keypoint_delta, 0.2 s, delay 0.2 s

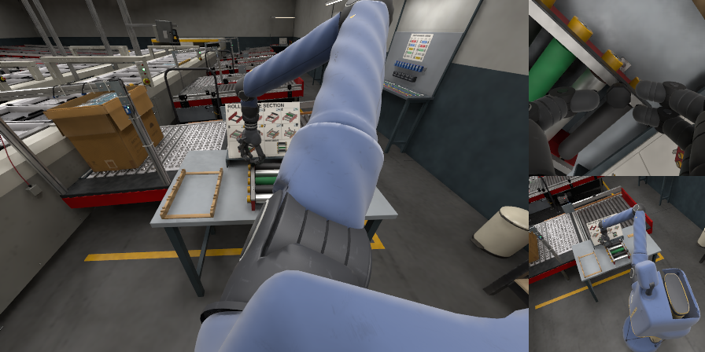R -61 537 839, 0 100 -1, -69 1 72, 38, tips 0 -31 159, 15 29 160, -15 29 160. Base. Head -74 37. Camera 652, 0 60 80, 100 0 0

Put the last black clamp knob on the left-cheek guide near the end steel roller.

R598491527502500495500501505t500499500i500501500m500501500 B500500500 E500500
